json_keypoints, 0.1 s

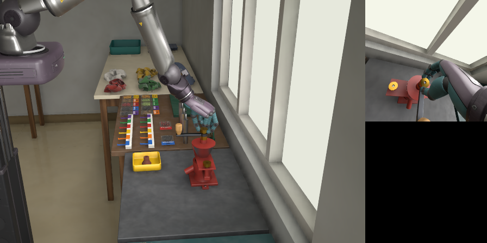R 628 21 209, 5 14 -99, 95 -32 0, 21, tips 12 29 124, 24 64 125, 6 65 125, -10 42 56, -22 41 51. Base. Camera 423 -1216 751, 10 92 -38, 99 -10 0
{"arm": {"points": [622.8, 3.6, 328.1, 609.0, 27.6, 209.6, 647.5, 14.4, 209.4], "thumb": [11.7, 28.6, 123.8], "index": [23.7, 63.8, 124.6], "middle": [5.7, 64.9, 125.5], "ring": [-10.3, 42.0, 56.4], "little": [-21.7, 41.4, 51.2]}, "base": [0.0, 0.0, 0.000]}

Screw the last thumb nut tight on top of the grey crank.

{"arm": {"points": [618.6, 4.7, 328.4, 616.7, 27.2, 209.8, 639.2, 13.6, 209.8], "thumb": [18.5, 58.1, 112.1], "index": [21.3, 49.8, 119.3], "middle": [5.4, 48.3, 118.3], "ring": [-10.5, 42.2, 56.4], "little": [-21.0, 40.7, 51.7]}, "base": [0.1, 0.0, 0.000]}
